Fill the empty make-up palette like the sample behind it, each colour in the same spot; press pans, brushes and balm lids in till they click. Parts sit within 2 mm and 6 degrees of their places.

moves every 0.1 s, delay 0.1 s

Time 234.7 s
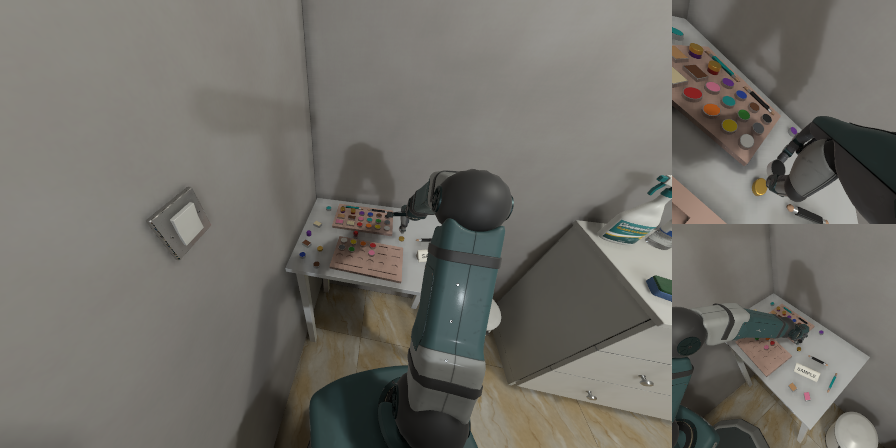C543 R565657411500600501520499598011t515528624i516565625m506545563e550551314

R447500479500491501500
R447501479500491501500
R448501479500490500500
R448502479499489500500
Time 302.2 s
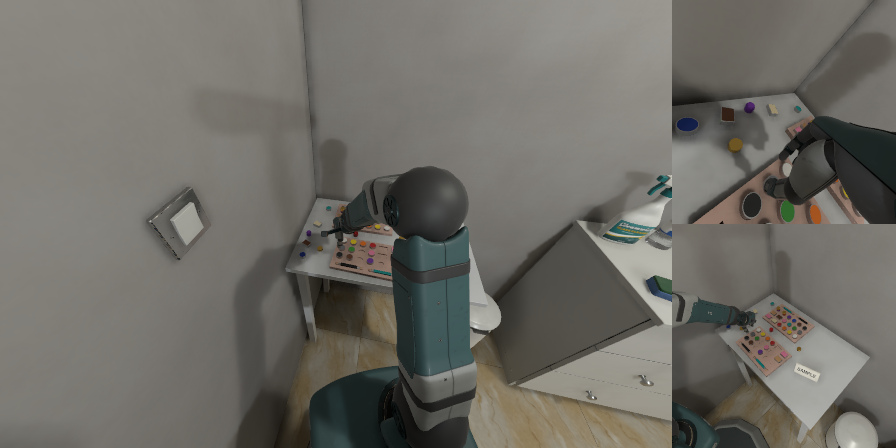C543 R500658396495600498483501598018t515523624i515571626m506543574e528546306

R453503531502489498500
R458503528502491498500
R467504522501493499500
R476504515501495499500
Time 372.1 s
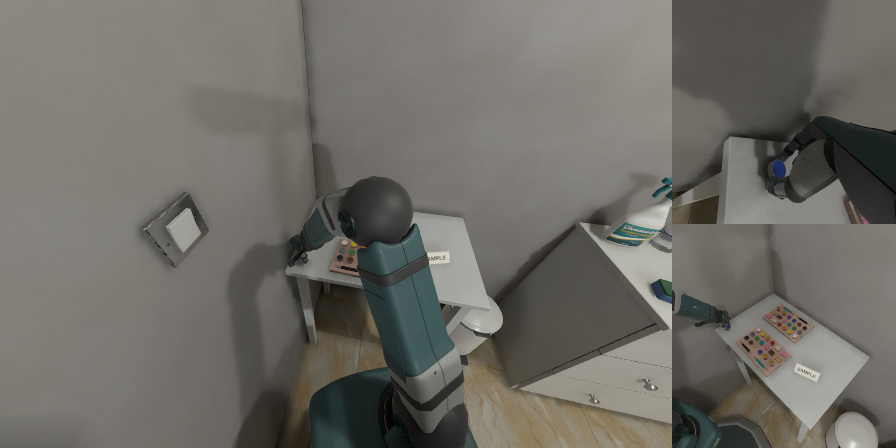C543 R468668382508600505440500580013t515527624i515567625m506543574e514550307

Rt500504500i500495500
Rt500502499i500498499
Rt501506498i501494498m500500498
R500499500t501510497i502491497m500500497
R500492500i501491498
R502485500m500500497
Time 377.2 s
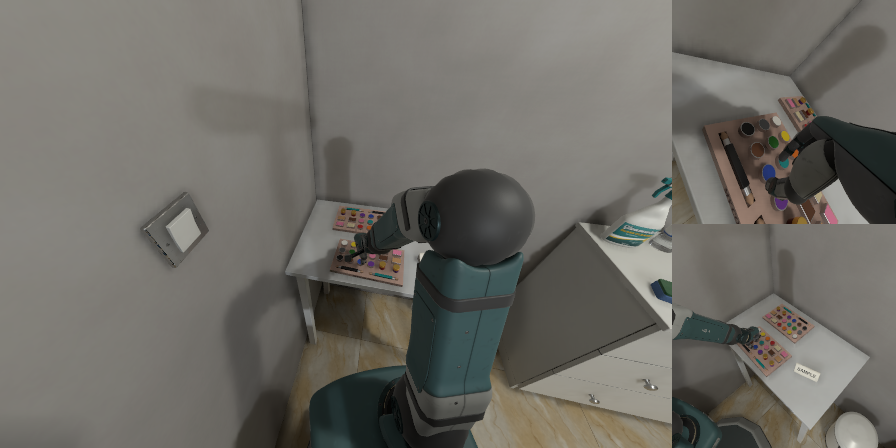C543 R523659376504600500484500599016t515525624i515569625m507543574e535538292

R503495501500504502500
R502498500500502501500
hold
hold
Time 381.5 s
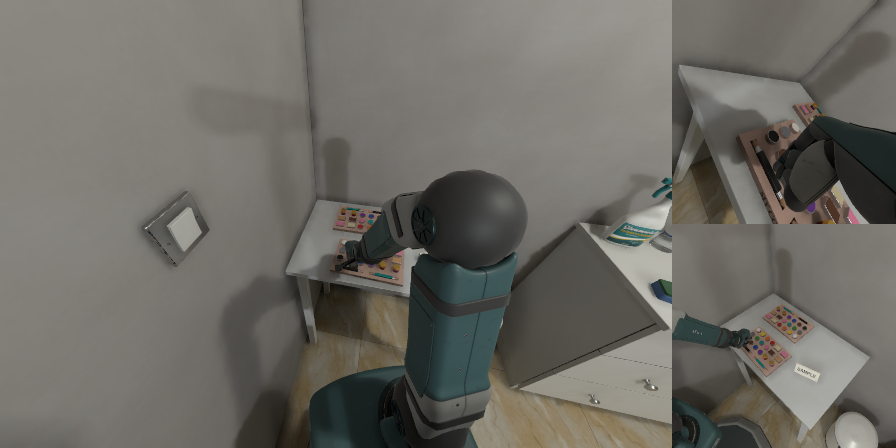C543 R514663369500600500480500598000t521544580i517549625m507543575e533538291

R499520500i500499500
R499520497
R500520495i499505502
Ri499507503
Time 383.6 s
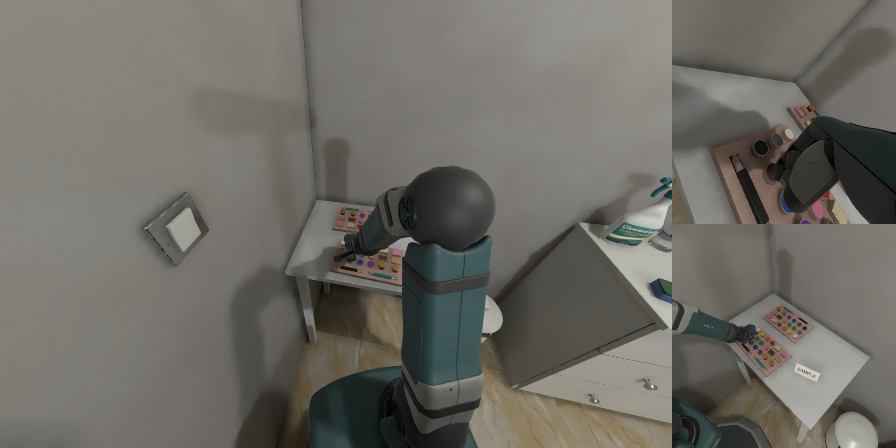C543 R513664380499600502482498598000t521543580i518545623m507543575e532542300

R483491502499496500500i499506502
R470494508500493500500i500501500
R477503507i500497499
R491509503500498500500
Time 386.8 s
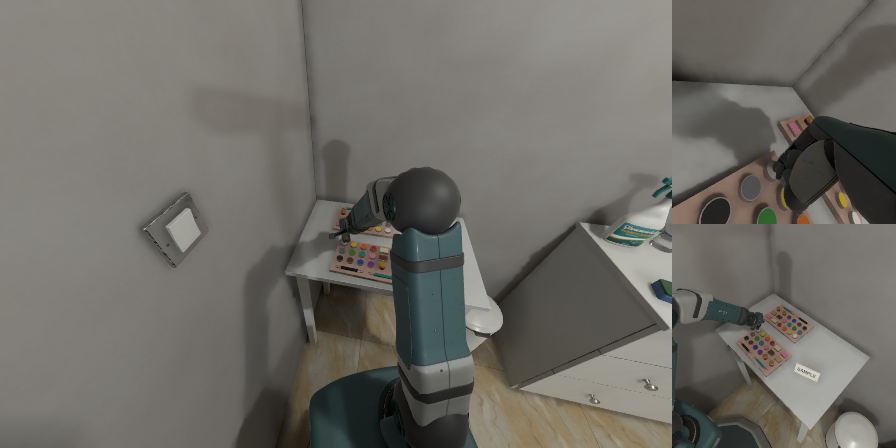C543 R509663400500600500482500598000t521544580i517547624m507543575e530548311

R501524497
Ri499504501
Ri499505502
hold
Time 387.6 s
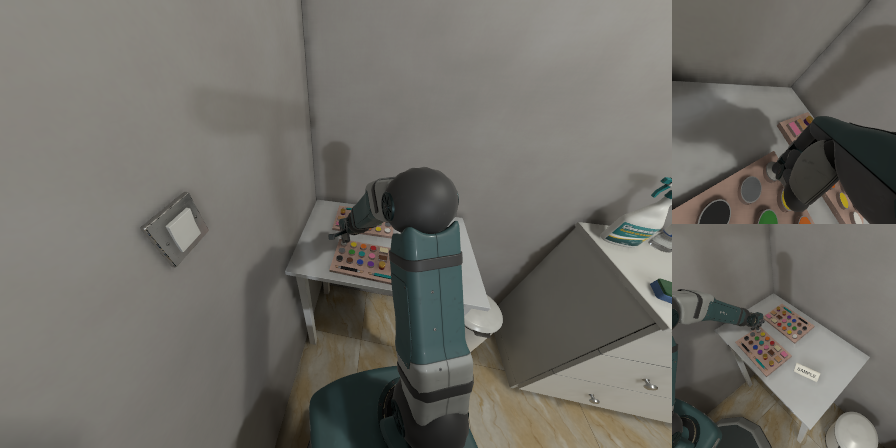C543 R509663400500600500482499598000t521544580i517548625m507543575e529549311

R534493491500506500500i500502500
R527502493500505500500i500498500
R511510498
R502518500
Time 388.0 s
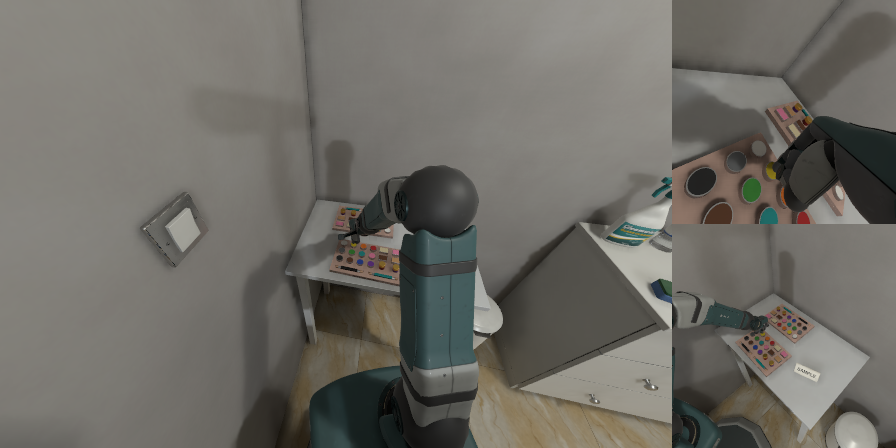C543 R518662397500600500488500599000t521544580i517548625m507543575e533546308

R501523500
R501523497
R502522495
hold
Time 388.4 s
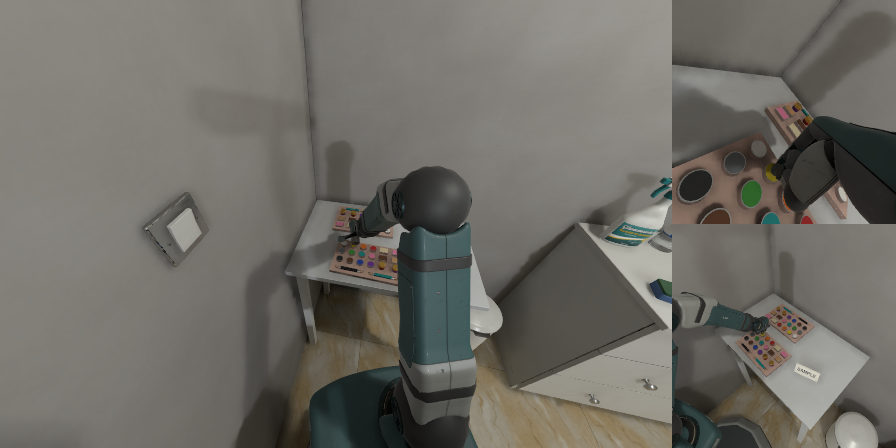C543 R518664399499600503488497599000t521544580i518541622m507543575e533548311

Ri498508503
R502519494i498509504
R502506494i498510504
R501492491i498510504
R497491479499498499500i499508502
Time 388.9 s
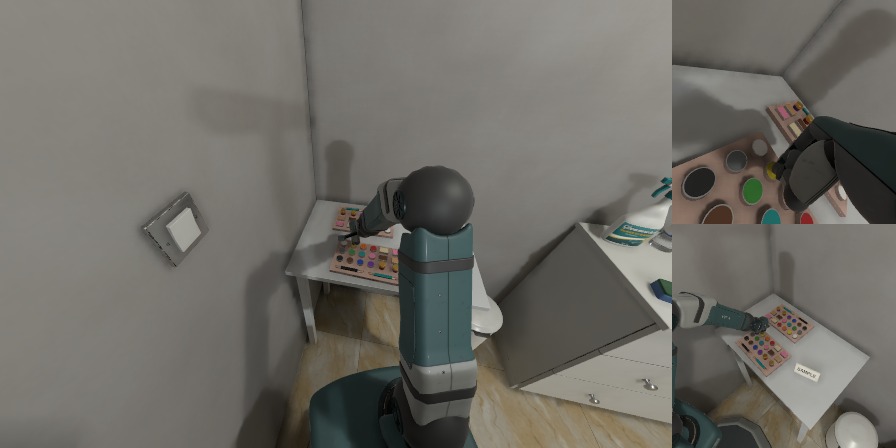C543 R518663397500600500488500599000t521544580i517547624m507543575e533547310

R494494468500497500500i500502500
R495502475i500498499
R498509491i500499500
R499518500
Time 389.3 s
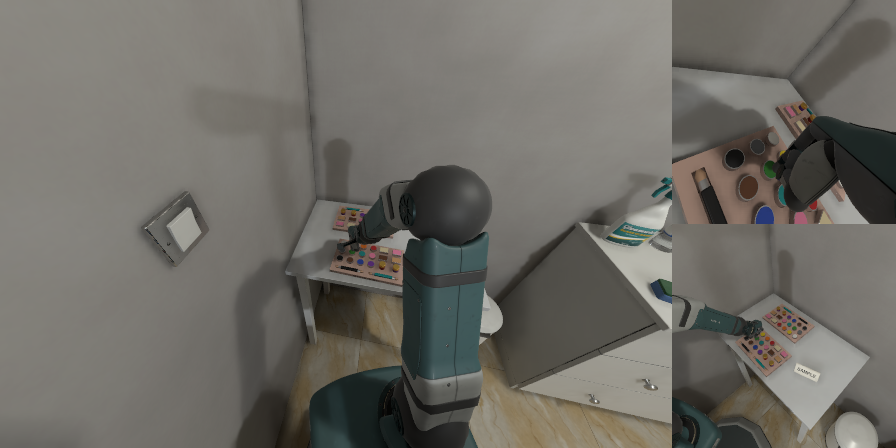C543 R517662388500600500486500599000t521544580i517547624m507543575e533543302

R499522501
R500522498
R500521496
Ri499506502
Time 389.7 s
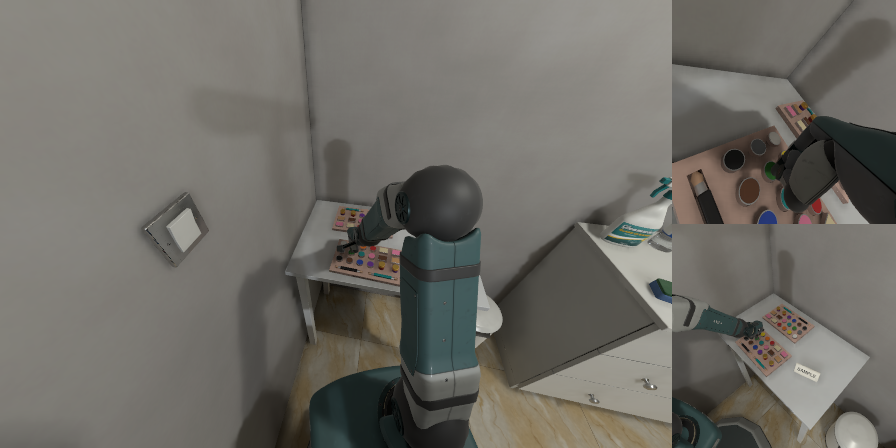C543 R516664390499600502486497599000t521544580i518541622m507543575e532544306

Ri499507503
R500518495i498509503
R499505494i498512504
R502492494i498512504
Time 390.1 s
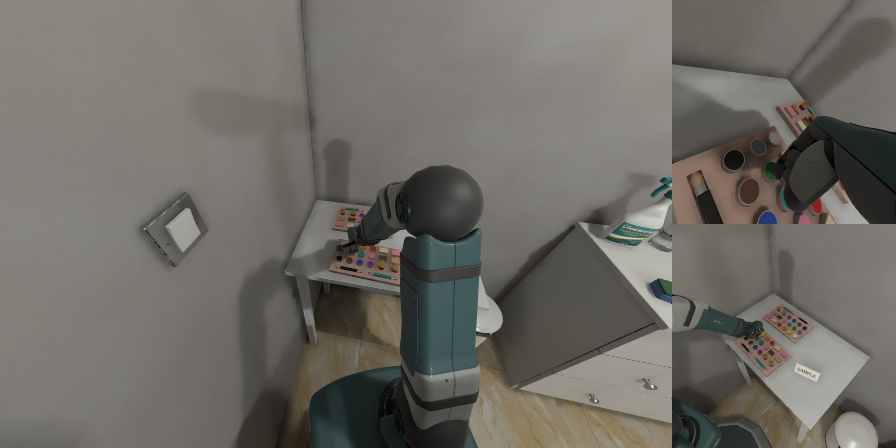C543 R516664389499600502486498599000t521544580i518543623m507543575e532544305

R518491494499503499500
R533494493500507500500i500502501
R527502494500506500500i501497499
R511509498i501495499
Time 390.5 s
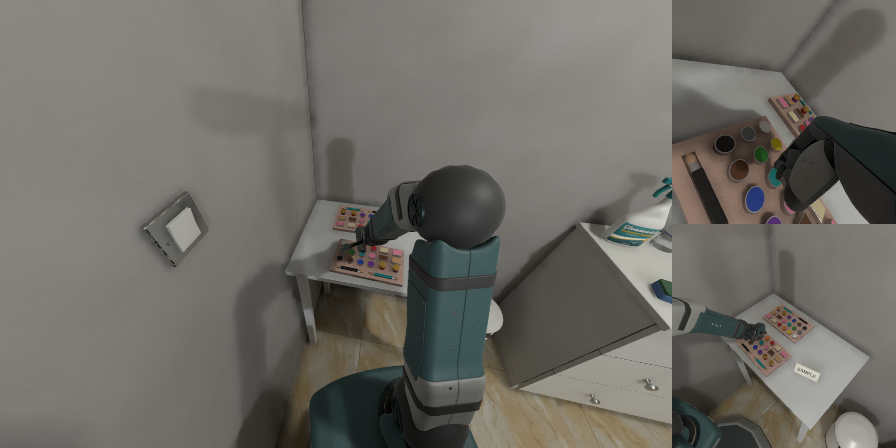C543 R524661385500600500492500600000t521544580i517553626m507543575e535542300

R503518500i500496499
R502522500
R502522497i500501500
Ri499504501
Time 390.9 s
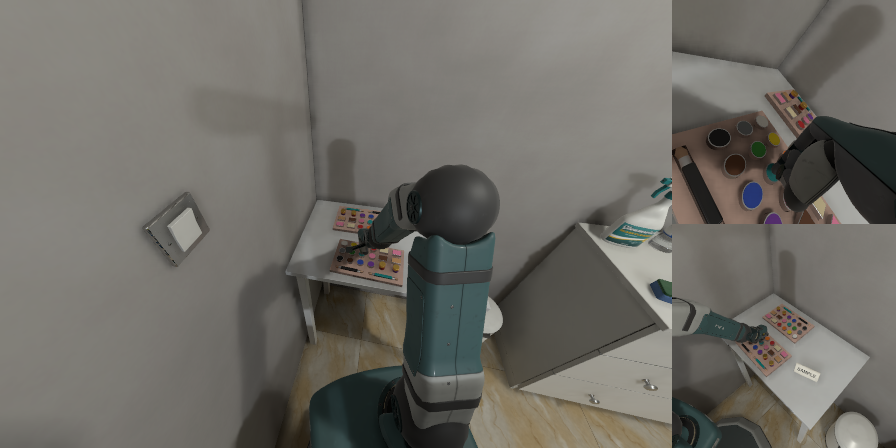C543 R525664387500600503493497600000t521544580i518544623m507543575e535543304

R502521495i499505502
Ri499504502
R502518493i499505502
R502505493i499507502
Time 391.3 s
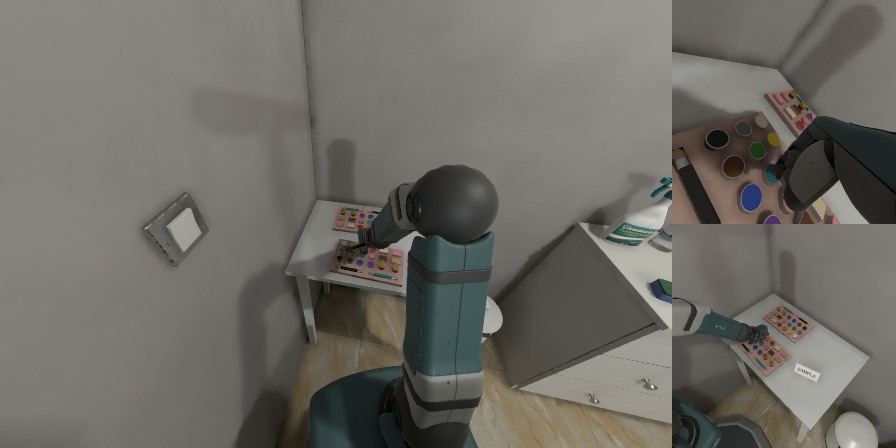C543 R525664388499600503493497600000t521544580i518542623m507543575e535543304

R503493497i499508503
R507491515499501499500i499503501
R511494532500502500500
R508503526500502500500i500498499
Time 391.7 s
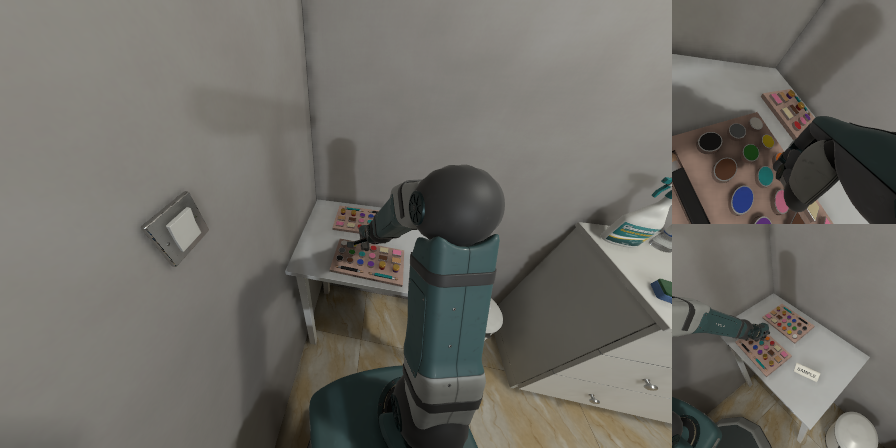C543 R527661390500600500494500600000t521544580i517550625m507543575e536542302

R503509510
R501516500i500499500
R500523499i500499500
R500524497
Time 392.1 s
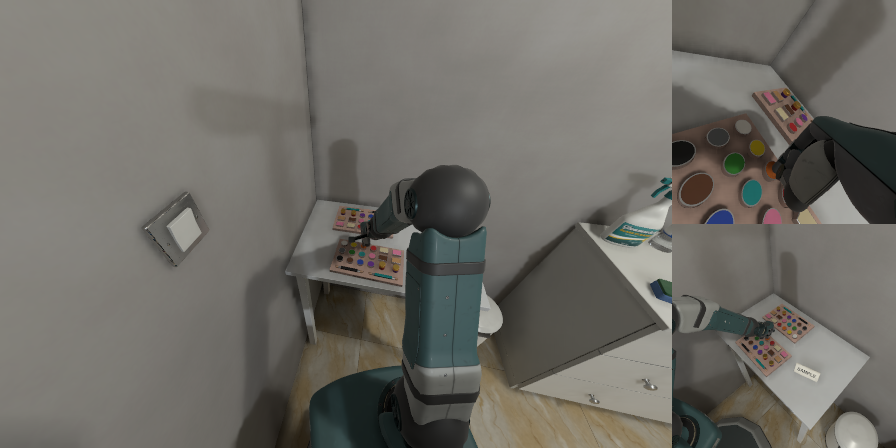C543 R528664396500600502495498600000t521544580i518545623m507543575e536546308

hold
hold
R500506494i499506502
R503493493497500499500i499507503
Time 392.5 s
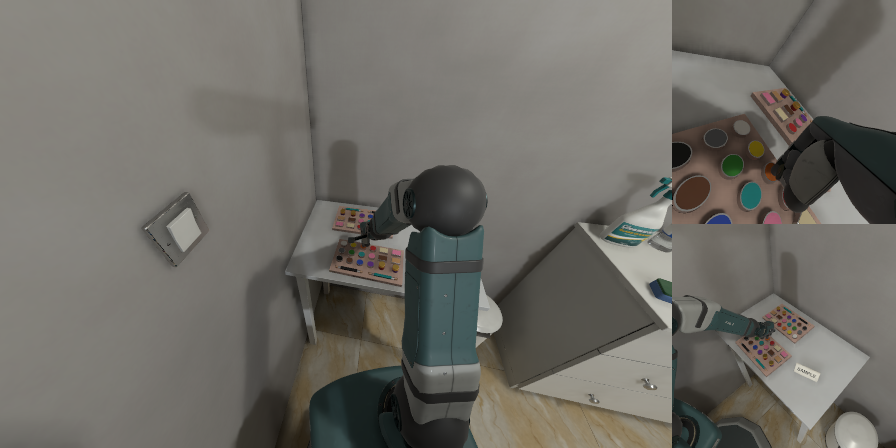C543 R528664397500600502495498600000t521544580i518543623m507543575e536546309

R518491493499504499500i499506502
R533493491500507500500i499504501
R527502493500506500500i499500500
R511509498i500498499
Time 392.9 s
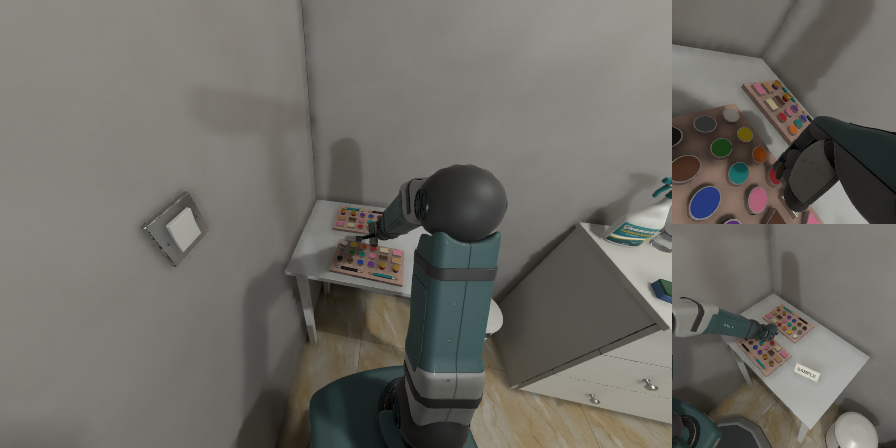C543 R536661392500600500502500600000t521544580i517550625m507543575e538544304

R502517500
R501522499
R501523497i500500501
hold
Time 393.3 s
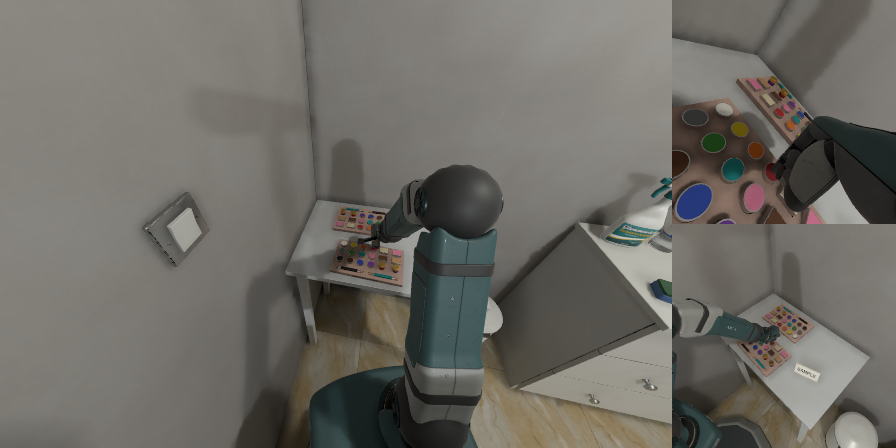C543 R537664394500600503503497600000t521544580i518544623m507543575e539545307

hold
Ri499505502
R501519494
R501506495i499505502
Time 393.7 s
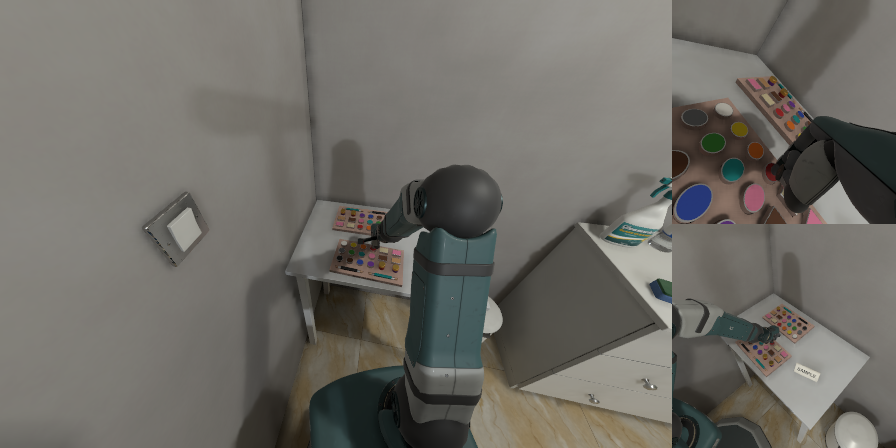C543 R537664394500600503503497600000t521544580i518543623m507543575e539545308

R500493492497499499500i499506502
R497491479i499507502
R493494467500498500500i499503501
R494502474i500501500
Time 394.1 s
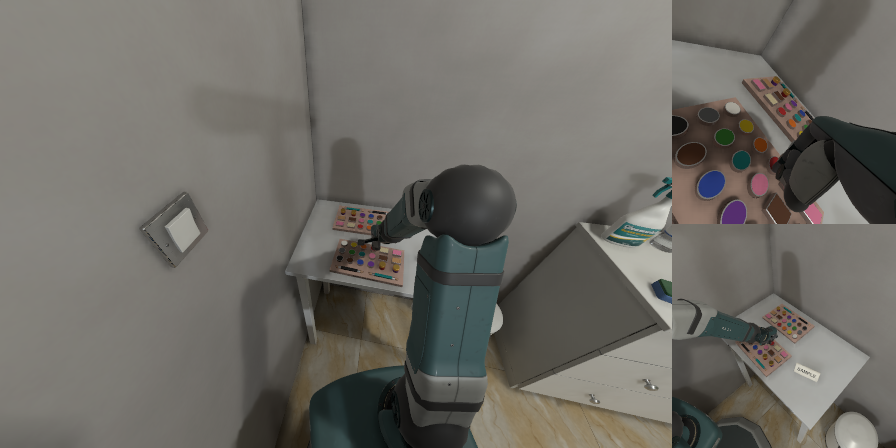C543 R536661387500600500502500600000t521544580i517548625m507543575e539543302

R498509491
R500517500i500499500
R500521500i500499500
R499522497i500501500
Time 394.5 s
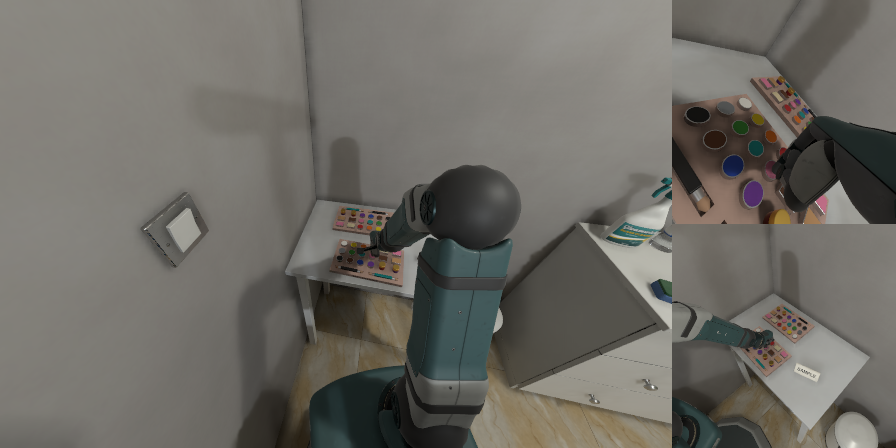C543 R535664384500600502501498600000t521544580i518543623m507543575e539542300

Ri499504502
Ri499506502
Ri499508503
R499518494i498509504
R499505494i498509504
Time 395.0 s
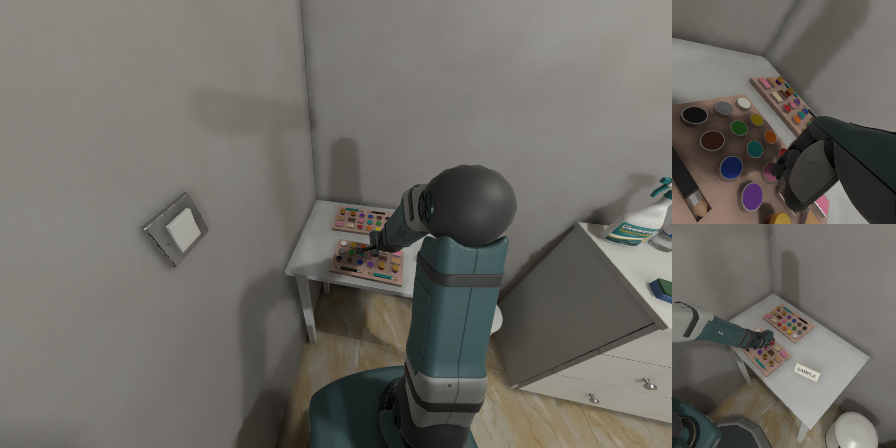C543 R535664385500600503501497600000t521544580i518541621m507543575e538542302

R498492491497499499500i498510504
R494491480499498499500
R492494468500498500500
R495502475i500499500
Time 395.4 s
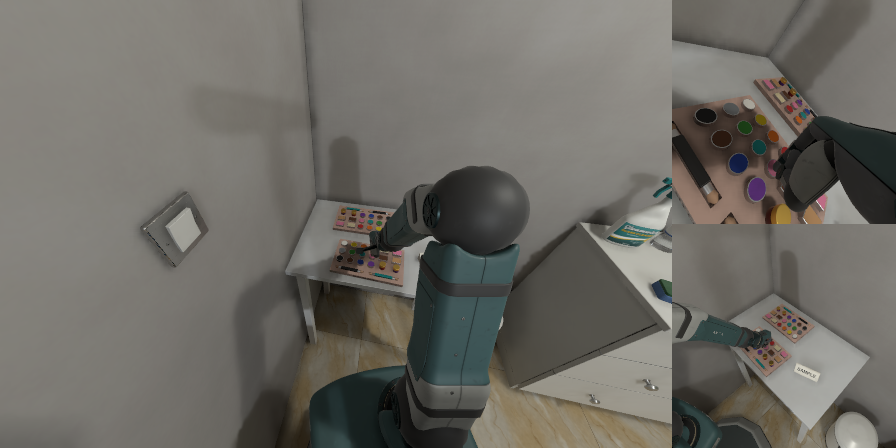C543 R534662379500600500499500600000t521544580i517549625m507543575e538540295

R498509491500499500500
R500517500
R500521500
R500521497i500502501
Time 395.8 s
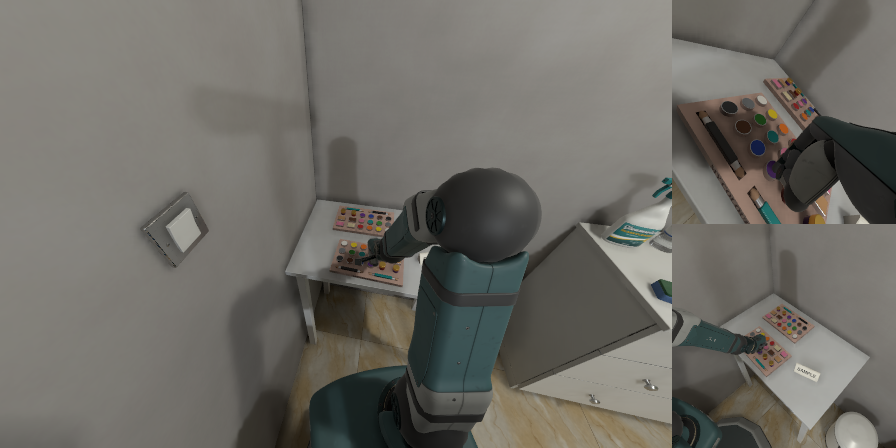C543 R533664374500600501498499600000t521544580i518546624m507543575e538539294

hold
Ri499506502
Ri499506502
R500516495i499505502
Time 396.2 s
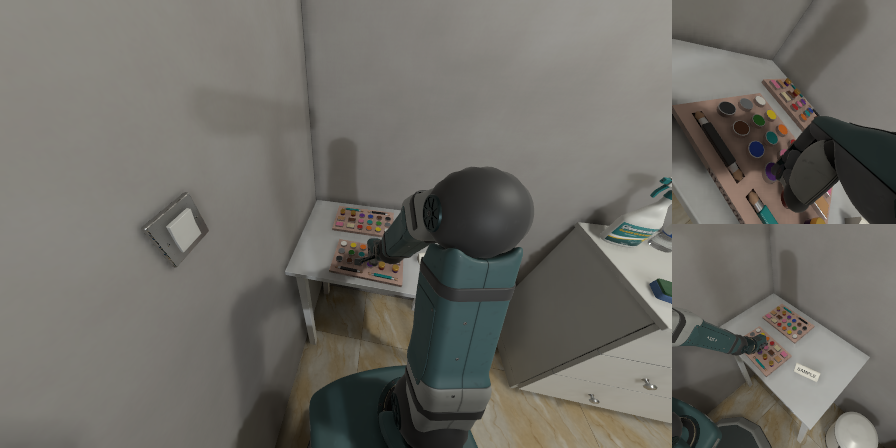C543 R532664375500600503498497600000t521544580i518543623m507543575e537540296

R500499496i499506502
R503482496497500500500i499506502
R520479494499505500500i499506502
R536488491500509500500i500502501
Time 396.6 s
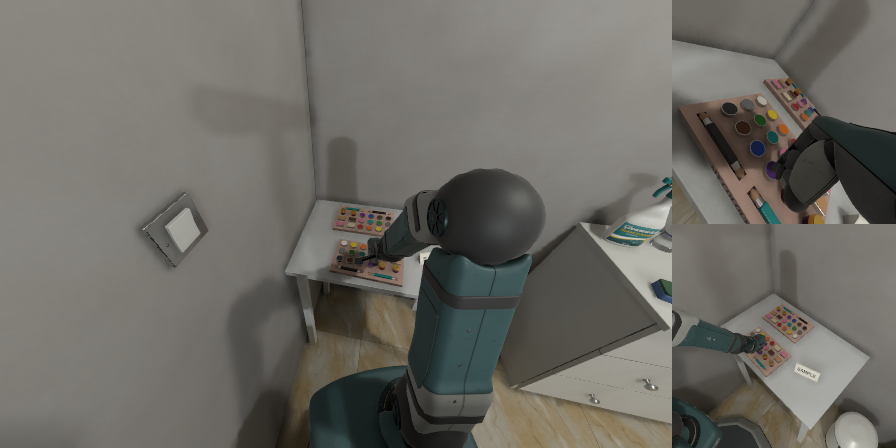C543 R533661373500600500498500600000t521544580i517547624m507543575e538538290

R528502494500507500500
R511510498i500498499
R503516500
R502521500i500499500
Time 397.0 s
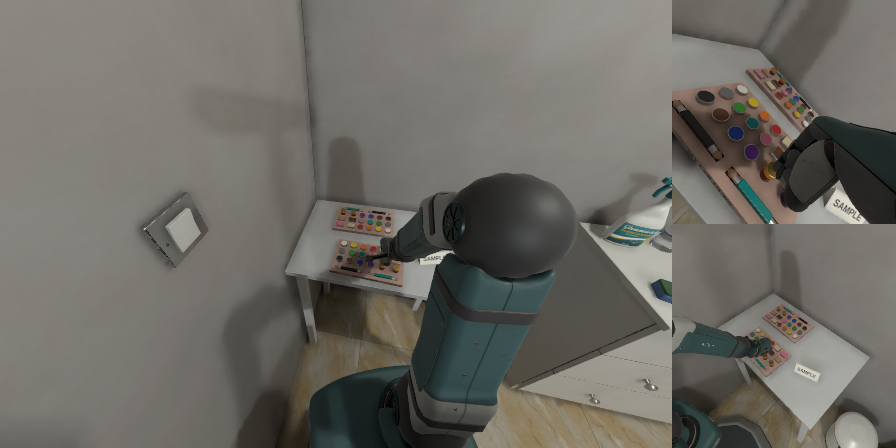C543 R542660370500600500507500600000t521544580i517548625m507543575e540537288

R501520498i499503501
R501519495
hold
Ri498512505
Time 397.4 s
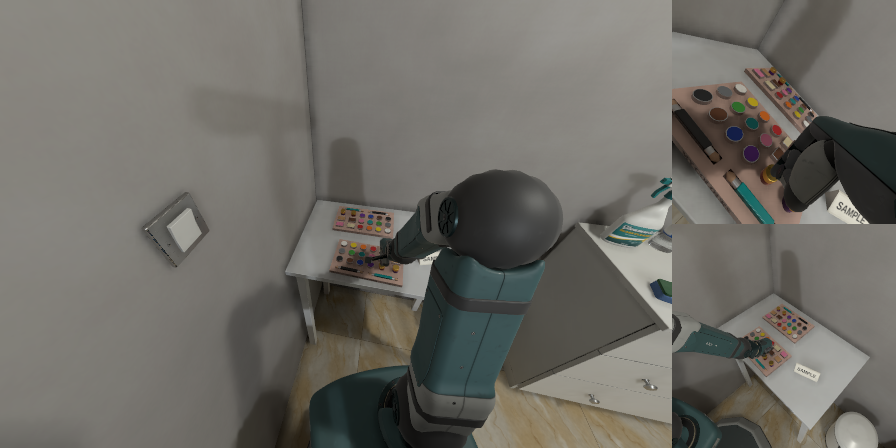C543 R542662373500600502508498600000t521544580i519539620m507543575e540538292

Ri498513505
Ri497514506
Ri497516506
Ri497518506
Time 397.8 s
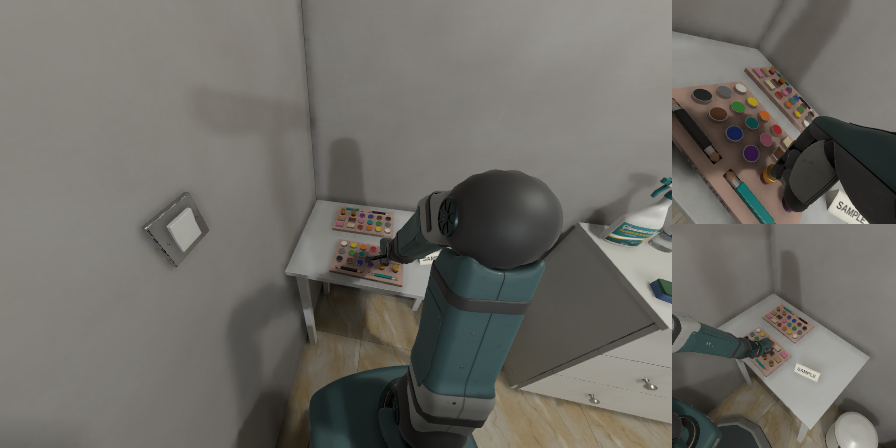C543 R542661372500600501508499600000t521544580i519538620m507543575e540538292

Ri497519507
Ri496522507
Ri496523508
hold
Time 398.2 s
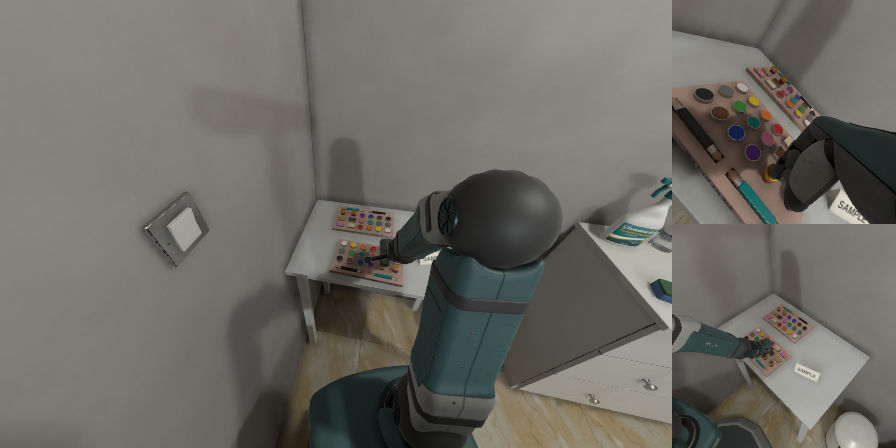C543 R542662372500600501508499600000t521544580i519537619m507543575e540538292

R502506496i496523509
R502492496i495524509
R502488487i497517507
R502492472i499506502
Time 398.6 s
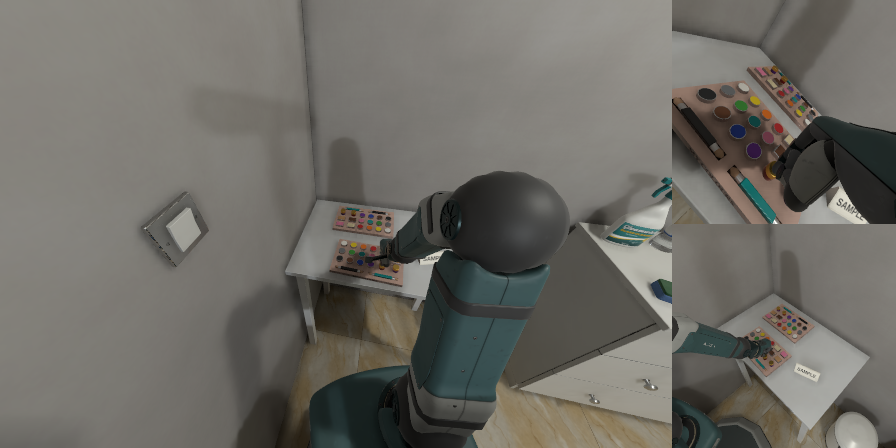C543 R542660370500600500508500600000t521544580i517550624m507543575e540537288

R501504471501501500500i501492499
R501518485i501491498
R501526498i501493498
R501525501i501495499
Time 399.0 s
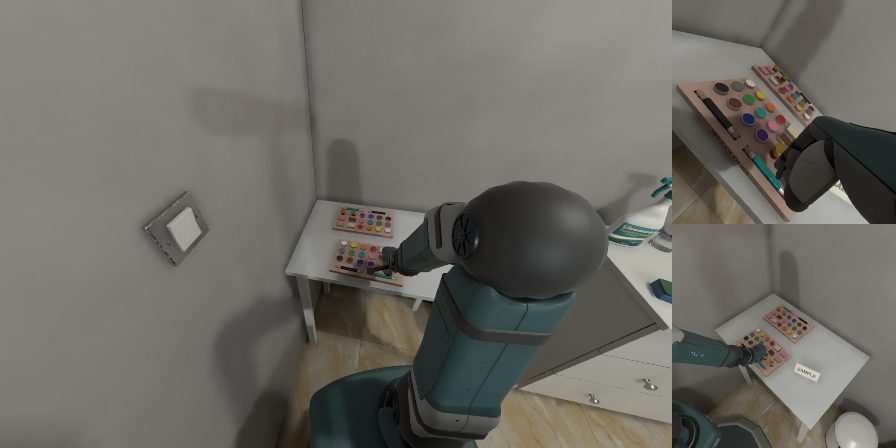C543 R543661361500600501508499600000t521544580i516553626m507543575e540536284

R500518498
Ri500500501
Ri500501500
R499517494i499503501
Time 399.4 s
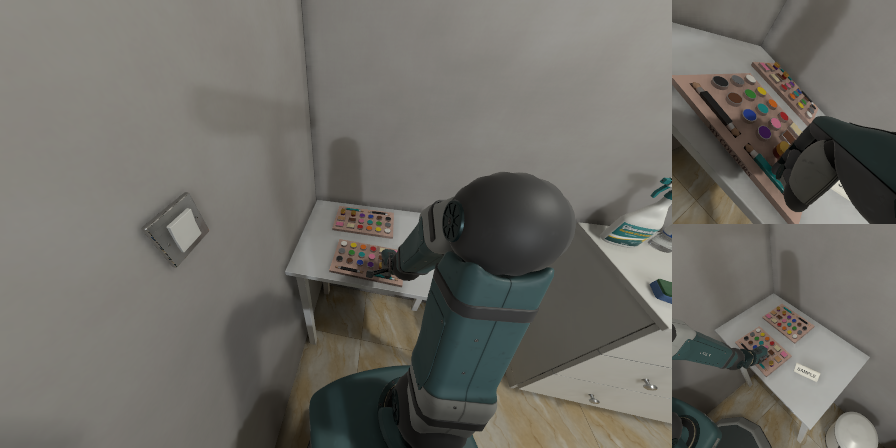C543 R543665363500600503509497600000t521544580i518544623m507543575e540537289

hold
R499503495
R499482495i499504501
R507475501499501500500i499505502
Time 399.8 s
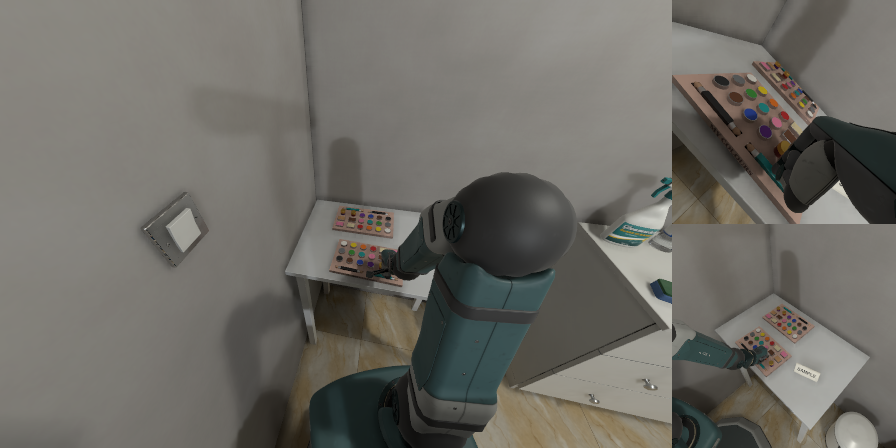C543 R543665362500600501509499600000t521544580i517546624m507543575e540537287

R519483508500504500500i499503501
R527496514500507500500i500502501
R529500515500507500500
R522502510500505500500
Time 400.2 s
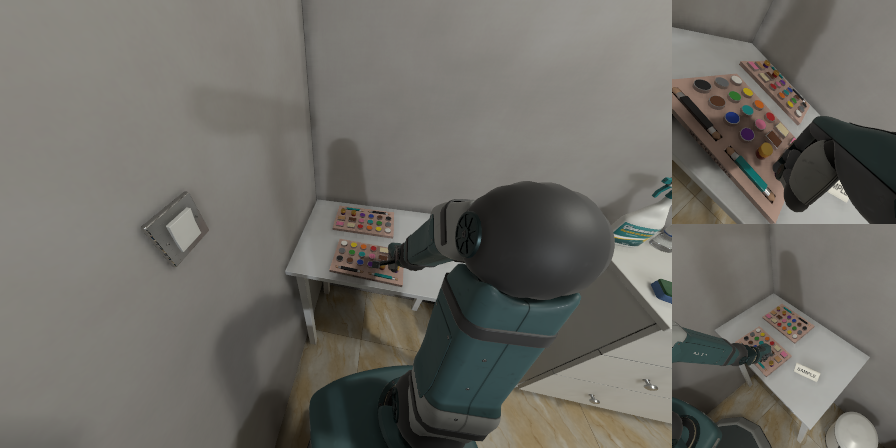C543 R549658364500600500514500599000t521544580i517549625m507543575e541536282

R511507505
R504514501500501500500
R501520500
R501520498
